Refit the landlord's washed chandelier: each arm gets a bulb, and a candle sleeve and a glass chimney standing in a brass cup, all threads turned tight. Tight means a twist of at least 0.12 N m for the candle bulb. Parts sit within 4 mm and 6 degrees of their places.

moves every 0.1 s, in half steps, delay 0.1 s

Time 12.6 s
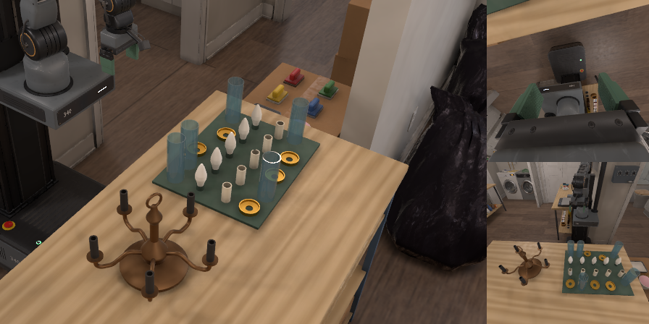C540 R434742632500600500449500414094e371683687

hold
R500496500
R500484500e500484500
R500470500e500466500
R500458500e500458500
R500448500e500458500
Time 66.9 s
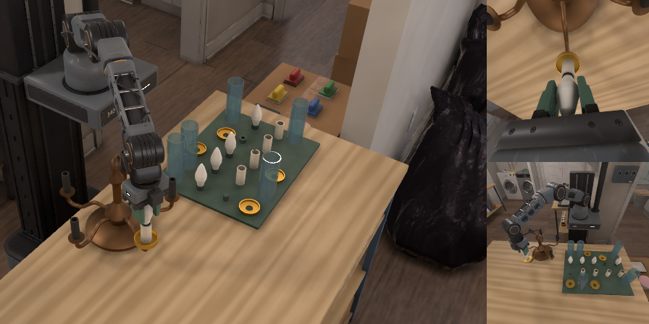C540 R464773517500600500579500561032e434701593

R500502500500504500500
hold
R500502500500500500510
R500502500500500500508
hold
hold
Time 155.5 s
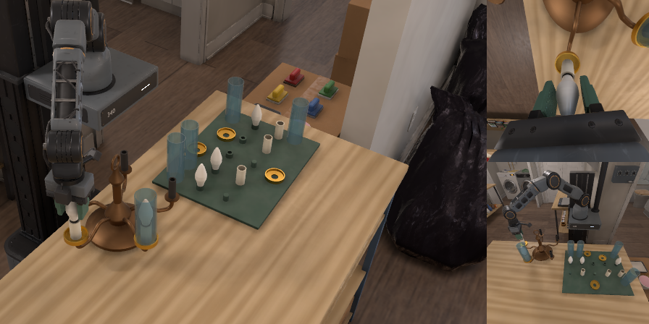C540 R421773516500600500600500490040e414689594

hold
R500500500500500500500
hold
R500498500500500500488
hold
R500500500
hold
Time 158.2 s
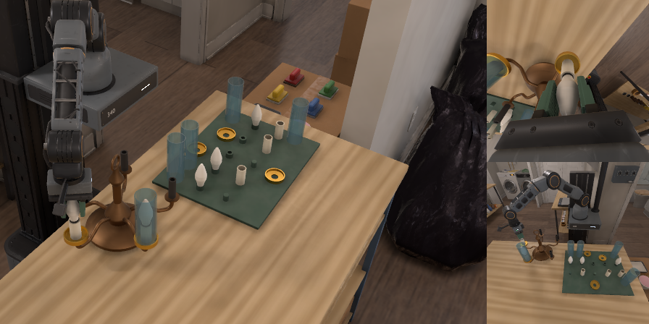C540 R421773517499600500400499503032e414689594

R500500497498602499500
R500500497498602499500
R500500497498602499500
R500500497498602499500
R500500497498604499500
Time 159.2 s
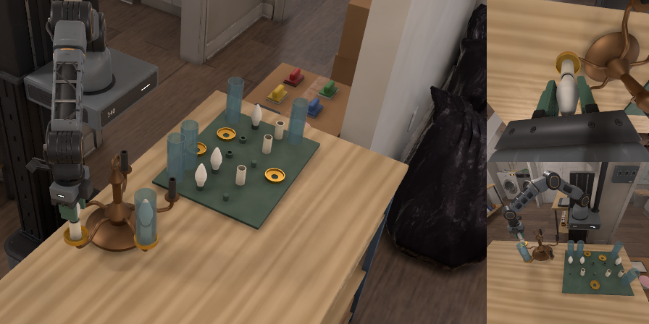C540 R421774517500600500542500591032e414689594

R498500499500602500500
R500500500500602500500
R500500500500596500500
R500500500500560500500
hold
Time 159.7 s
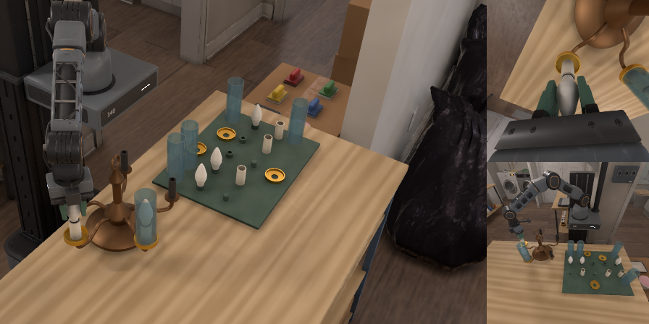C540 R421774517500600500596500528032e414689594

R500500500500502500500
hold
R500500500500500500510
R500500500500500500509
hold
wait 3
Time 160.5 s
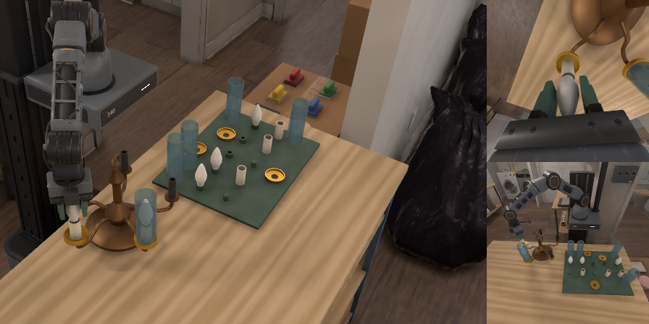C540 R421774517500600500596500527041e414689594

R500500500500494500500
R500500500500458500500
R500500500500418500500
R500500500500402500500
R500500500500400500500
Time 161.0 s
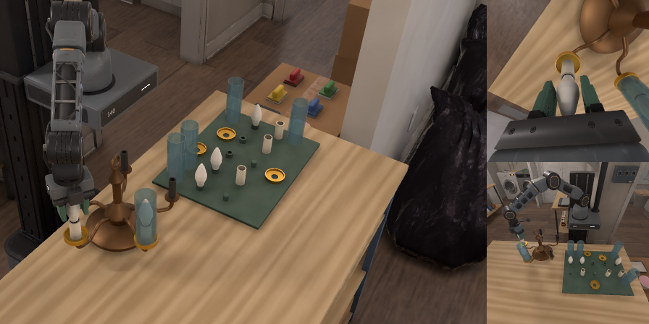C540 R421774517500600500576500564041e414690594

R500500500500400500500
R500500500499400502500
R500500500499400502500
R500500500500400500500
R500500500500400500500
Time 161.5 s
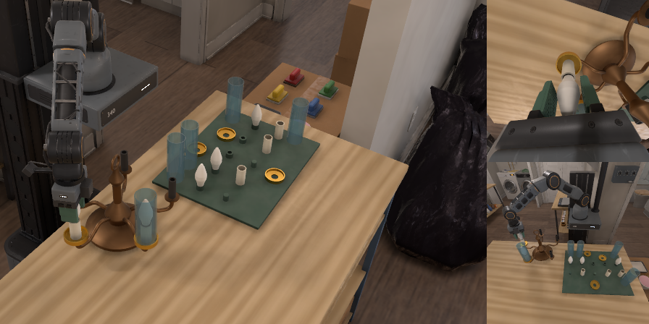C540 R421774516500600500500500600041e414689594

R500500500500400500500
R499500502500398500500
R499500502502400501500
R500500500502400501500
R503500500500400500500
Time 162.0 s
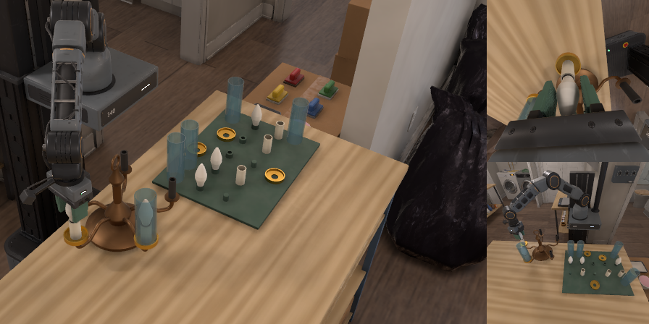C540 R421774517500600500418500557041e414689594

R500498500500400500500
R500498500500400500500
R500500500500400500500
R500500500499400502500
R500500500499400502500
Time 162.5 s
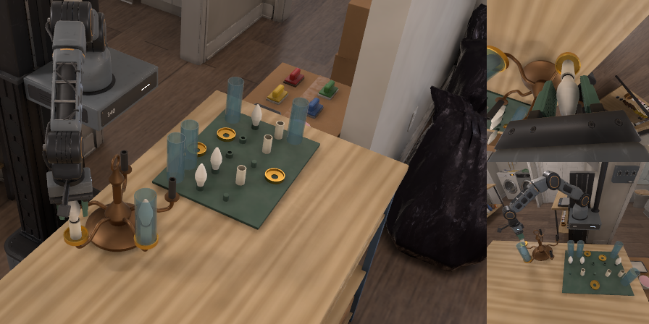C540 R421774517500600500407500464041e414690594

R500500500500400500500
R500500500500400500500
R500500500500400500500
R500500500500400500500
R500500500500400500500
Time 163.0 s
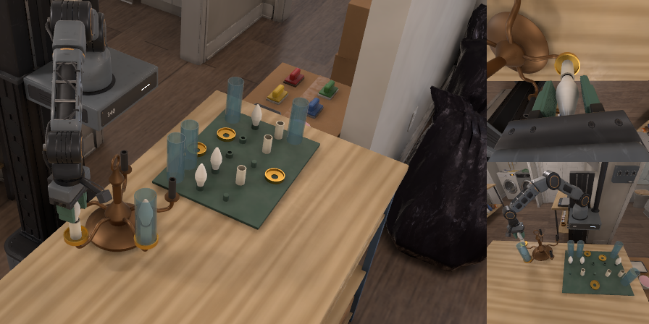C540 R421774517500600500477500403041e414689594

R500500500499398502500
R500500500499398502500
R502500501500400500500
R500500500500408500500
R500500500500444500500
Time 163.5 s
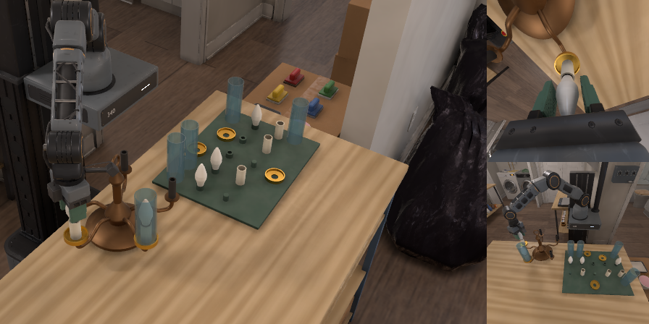C540 R421774517500600500567500426041e414689594

R500500500500480500500
hold
hold
R500500500500502500487
hold
hold
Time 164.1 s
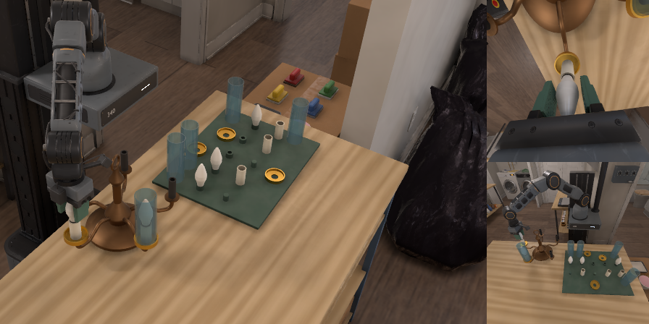C540 R421774517500600500584500446041e414689594

hold
hold
hold
R500500500500506500500
R500500500500542500500
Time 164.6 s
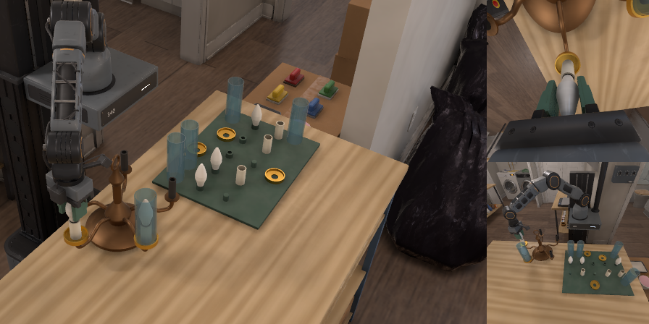C540 R421774517500600500583500445032e414689594

R500500500500582500500
R500500500500598500500
R501500498500600500500
R501500498500600500500
R501500498500600500500
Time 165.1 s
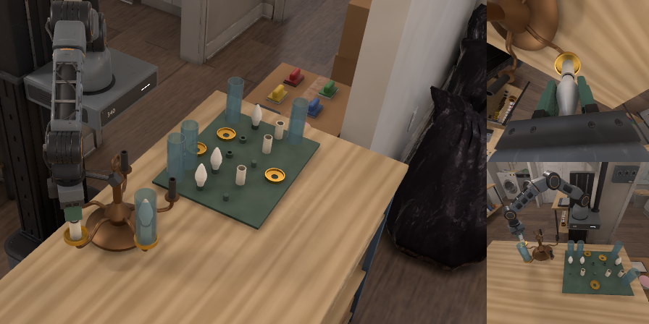C540 R421774517500600500509500400032e414689594

R501500498500600500500
R501500498498602499500
R501500498498602499500
R501500498501600498500
R501500498501600498500
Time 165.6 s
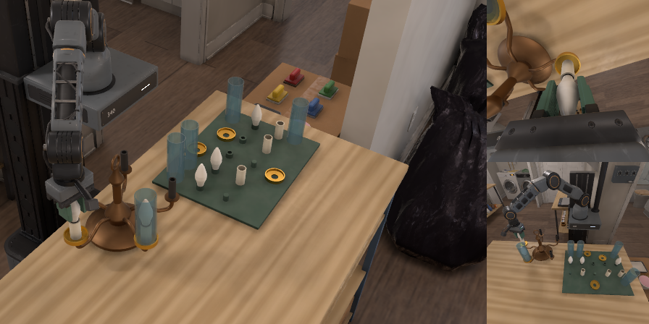C540 R421774517500600500423500437032e414690594

R501500498498596499500
R501500498498572499500
R501500498498546499500
R501500498500536500500
R501500498500534500500
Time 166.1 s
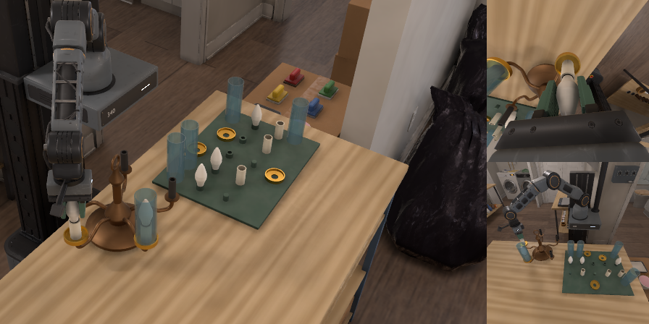C540 R421774517500600500400500491032e414689594

R501500498498532499500
R501500498498532499500
R501500498501534498500
R500500500500494500500
hold
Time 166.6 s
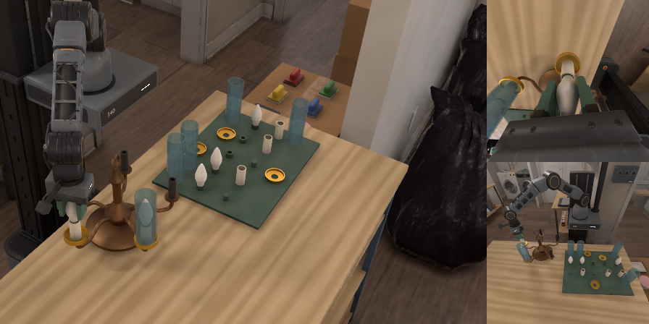C540 R421774517500600500401500514032e414689594

hold
hold
hold
R500500500500540500500
R500500500500574500500
R500500500500554500500
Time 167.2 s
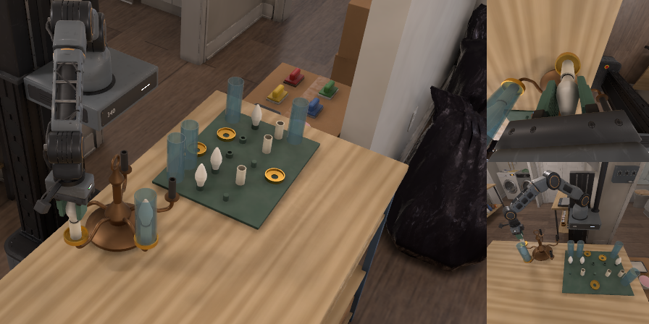C540 R421774517500600500405500531032e414689594

hold
hold
hold
R500500500500502500520
hold
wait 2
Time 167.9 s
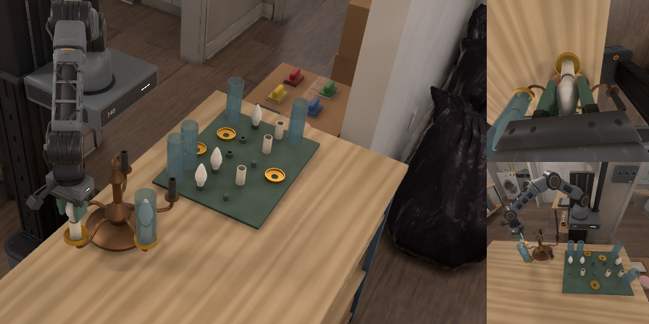C540 R421774517500600500411500545040e414689594

hold
hold
hold
hold
R502482501500500500517
R503460503
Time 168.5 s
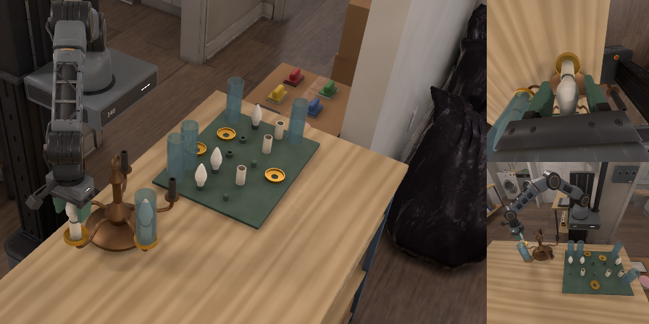C540 R421773517500600500411500545052e414689594

R508438507498498499500
R514424512498496499500
R527420527500490500500
R544422541499484502500
R559434554499480502500
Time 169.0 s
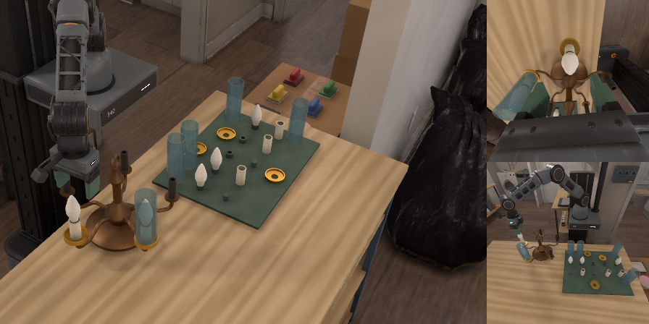C540 R428753523500600498408500538069e416678603

R566448561500476500500
R571462565500474500500
R574472568499472502500
R577482570499470502500
R578488571500468500500
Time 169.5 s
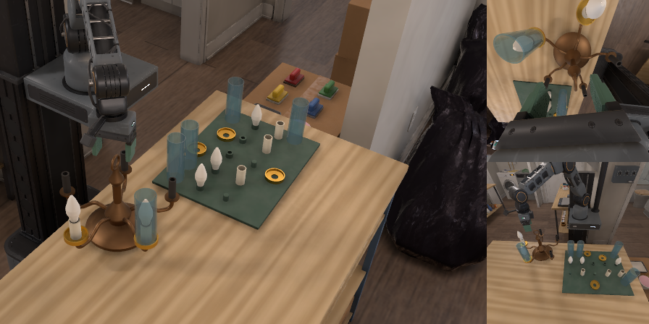C540 R448743541499600497401500513069e421667618

R577492570498468499500
R577496570498468499500
R578500571500468500500
R580502570498466499500
R578504571498466499500
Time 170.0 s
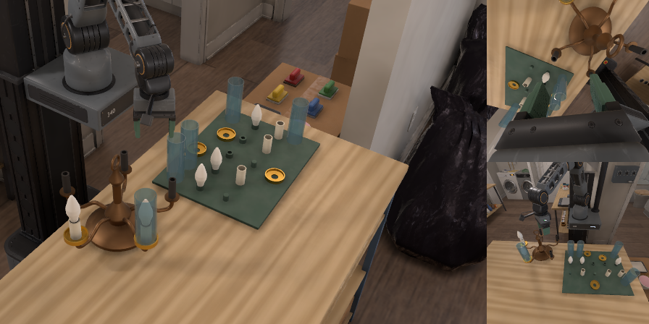C540 R468742558500600495401500485069e425663628

R577506573498466499500
R578508569498466499500
R578512569498464499500
R578514571498464499500
R578514571498466499500
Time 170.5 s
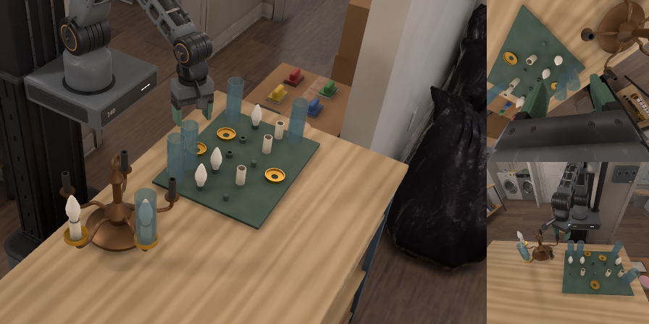C540 R490744578503600493412500453069e431662635

R577514570500468497500
R577514570500466497500
R577514570498466499500
R577516570498468499500
R577518570500470497500
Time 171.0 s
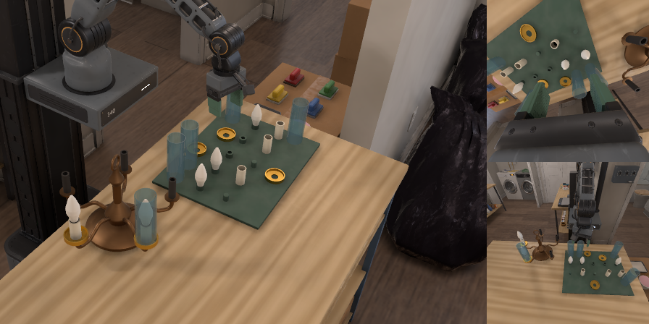C540 R511748597506600493431499427069e440664639

R577518570500470497500
R578516571500470497500
R578518571500470497500
R577520570500472497500
R575520569500472497500
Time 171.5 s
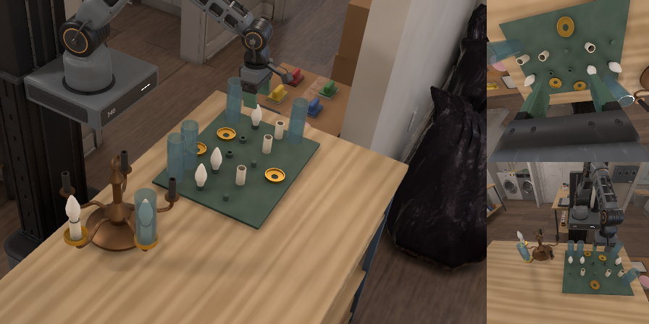C540 R533753617509599495455500411069e452671644

R575520569500474497500
R575522569500474497500
R575526569500474497500
R577528567500476497500
R574532565500478497500
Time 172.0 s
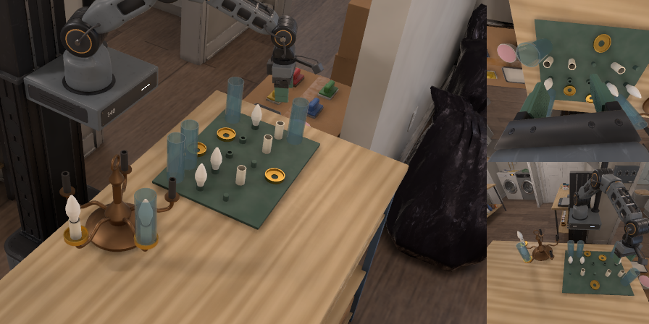C540 R557760638512599497482500402069e470687651

R568534559500480497500
R554538548500486497500
R541542536501490498500
R522540517501494498500
R509534505
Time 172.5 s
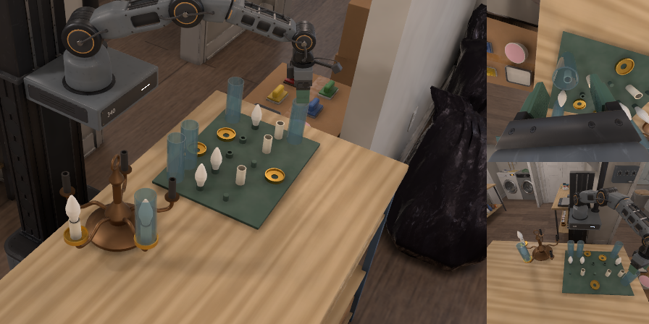C540 R570771650513599499495500400069e480706656

R500516500
R500504500
hold
hold
hold
R498502499
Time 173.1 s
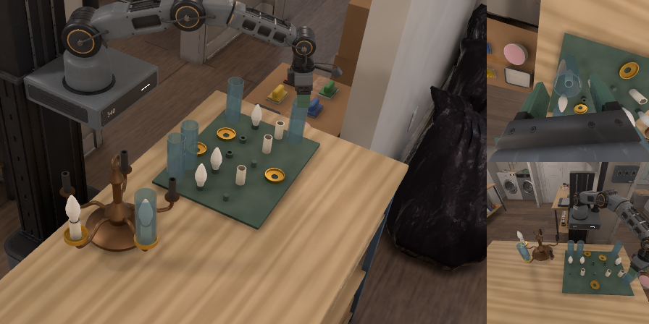C540 R570773650514599499495500400069e480707656

R497508500
R496510502
R496510502
R499510502
R500510500
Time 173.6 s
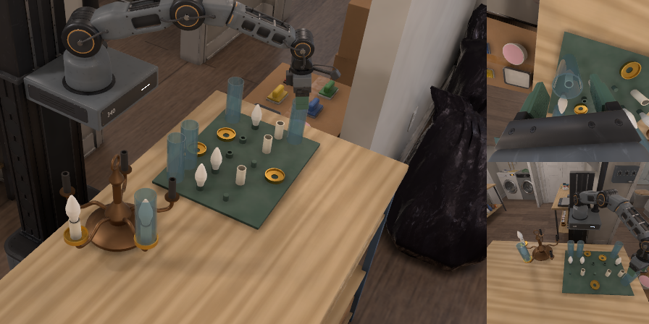C540 R569776651514599499494500400069e480706656

R500512500
R498512499
R500510500
R500510500
R500510500
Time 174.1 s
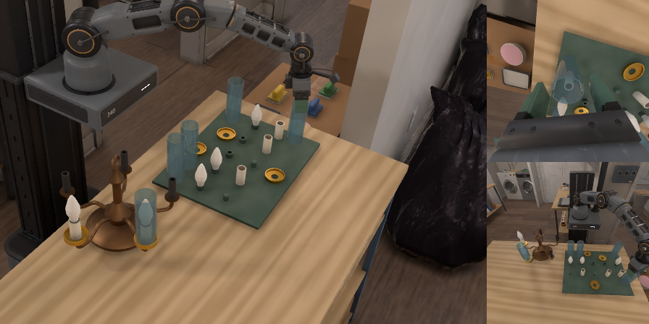C540 R570778651514599499494500400069e481708656

R500510500
R500510500
R500512500
R500512500
R500510500
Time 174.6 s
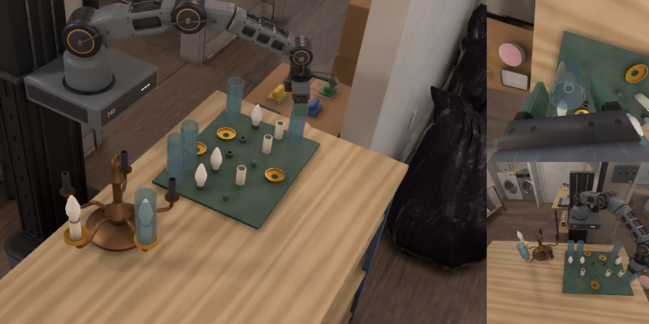C540 R569782651514599499494500400069e481709656

R500510500
R500512500
R500512500
R498510499
R498510499
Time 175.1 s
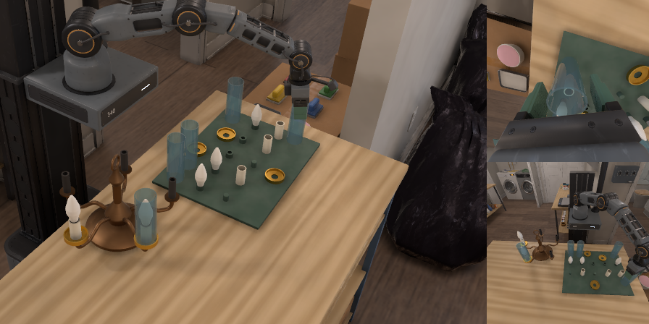C540 R569785651514599499495500400069e482711656

R501508498
hold
hold
R499500502500500500477
hold
R500500500
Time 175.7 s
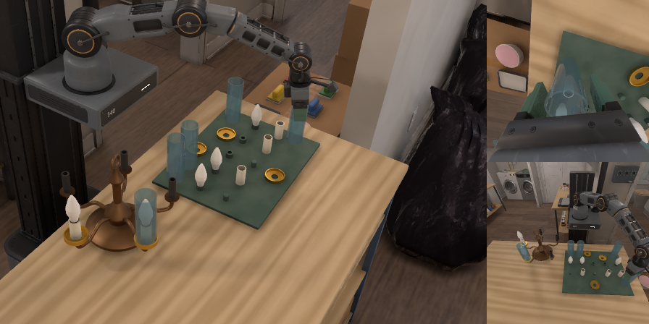C540 R569786651514599499494500400069e482711656

hold
hold
hold
hold
R498484499
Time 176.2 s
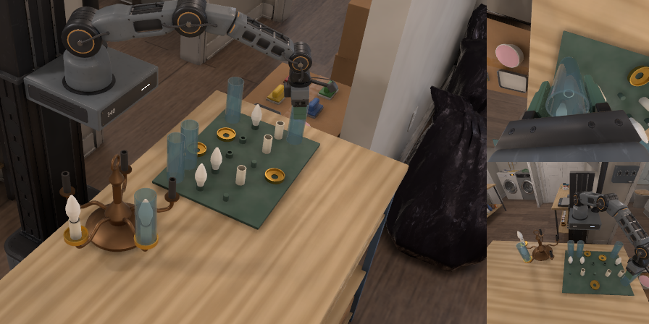C540 R570786651514599499494500400052e482711656

R498460499
R491428492
R480402483500504500500
R465392467500506500500
R449396452500508500500
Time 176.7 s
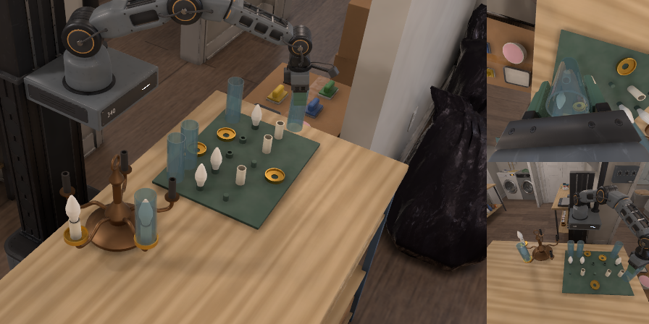C540 R565766647514599499492500400052e476696654

R435406440500512500500
R426418432500516500500
R420428424500516503500
R417436422500518503500
R414442419500520500500
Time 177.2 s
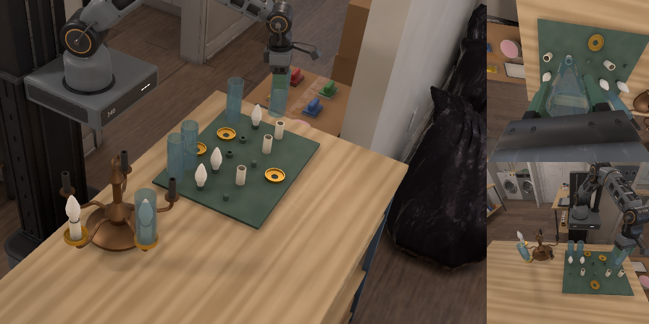C540 R545744628514599497478500402052e457674648

R411448416500522500500
R410454415499524502500
R410460415499524502500
R408464414500526503500
R407466412502528501500
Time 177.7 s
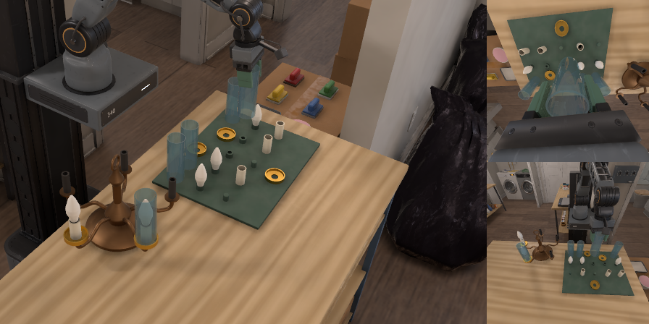C540 R519732605513599494457500410052e439663644

R408468411500528500500
R405470411499528502500
R405474411499530502500
R406476410499532502500
R405476411499532502500
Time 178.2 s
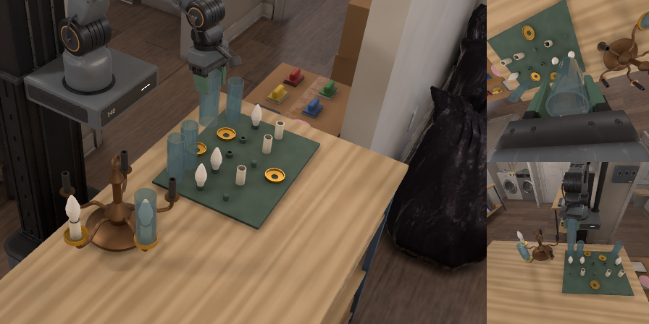C540 R496724584511599491436500424052e428659642

R405476411500532500500
R404478410500532500500
R405482408500532503500
R405484408499532502500
R404484410499532502500
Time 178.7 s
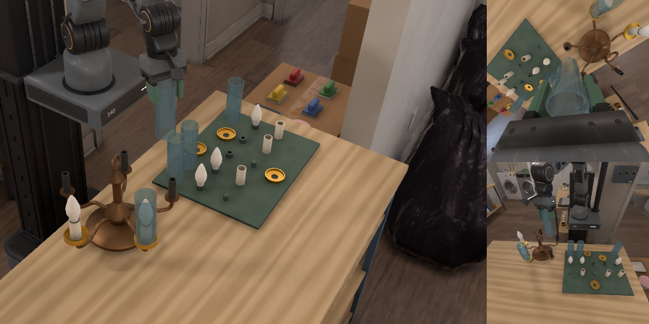C540 R469718560508599489416500446052e421659637

R404486410499530502500
R405492408500530500500
R405496408500528500500
R402500409499528502500
R404512410499526502500
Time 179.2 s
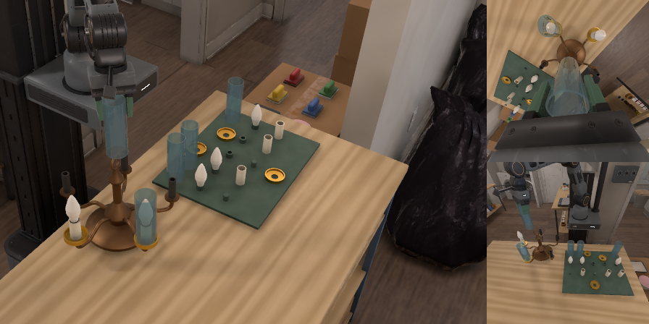C540 R439716533504599487403500474052e417664622

R407526412500524500500
R422546426500518500500
R444570448499512502500
R470596471499508502500
R489616488
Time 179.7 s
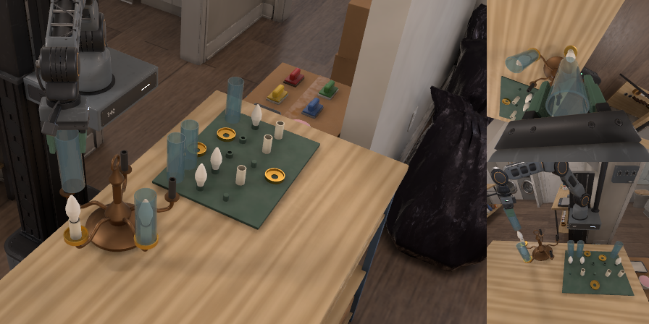C540 R421731517502599487401500489052e412674607

R497618497
R500608500
R502586501
R502562501
R502536501
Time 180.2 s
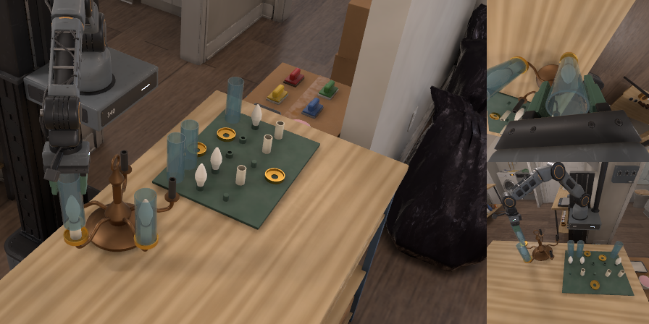C540 R421757516501599486401500490052e413678603

hold
R500502500
hold
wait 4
R500504500
R500508500
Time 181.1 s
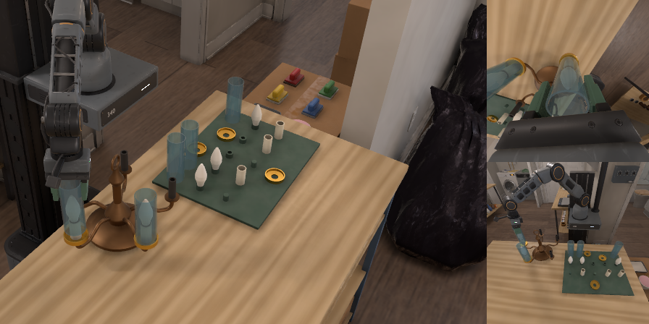C540 R421760516501599486401500490052e413679601

R499510502
R499510502
R500510500
R500510500
R500510500
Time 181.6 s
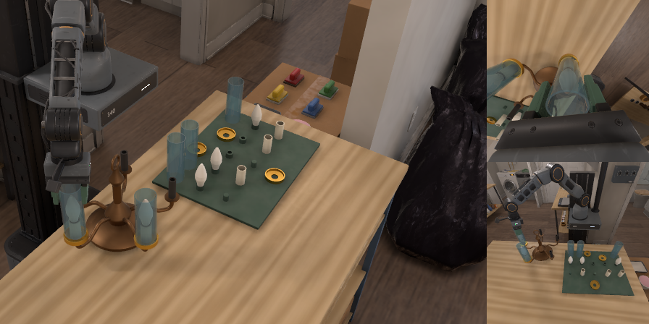C540 R421763516501599486401500490052e413680600

R500510500
R500510500
R500510500
R500508500
R500504500
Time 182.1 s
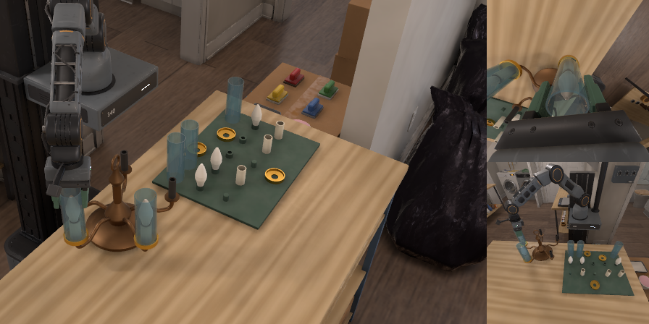C540 R421766516501599486401500490052e413681600

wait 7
R500500500500500500518
hold
hold
hold
hold
hold
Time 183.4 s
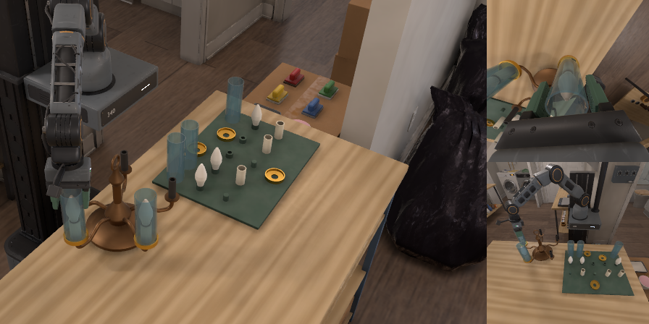C540 R421766516501599486401500490066e413682600

hold
hold
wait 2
R500480500500500500507
R500458500
R500438503
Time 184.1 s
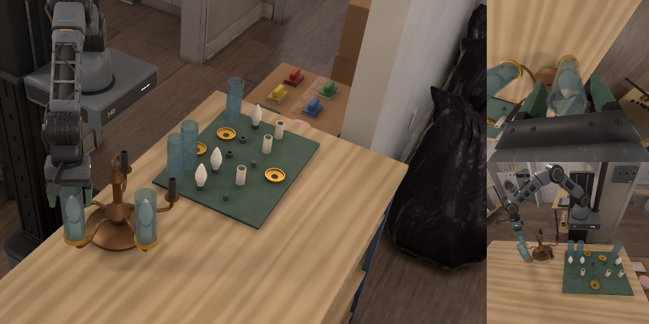C540 R421762516501599486401500490070e413680601

R503424503
R513420509500498500500
R528430519500494500500
R552448535502488501500
R571466549503484500500
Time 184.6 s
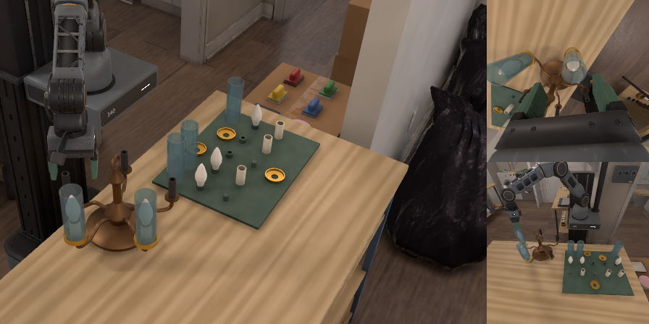C540 R428743521502599486401500485077e415673609

R583484557503480500500
R588498561504478501500
R588506561504478501500
R589512559503478500500
R588516561503478500500
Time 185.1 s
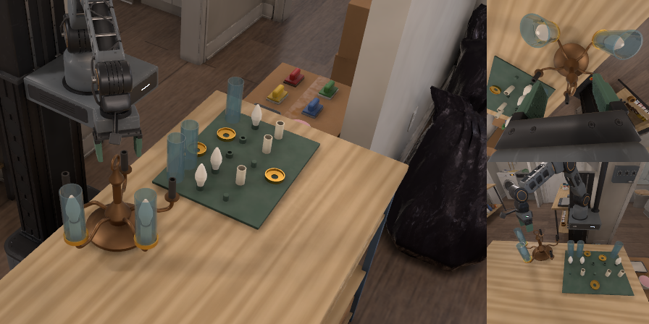C540 R449742535503599489406500467077e421668616

R588520561503478500500
R586522560503476500500
R585524558504476501500
R585524558503476503500
R586526560502476501500
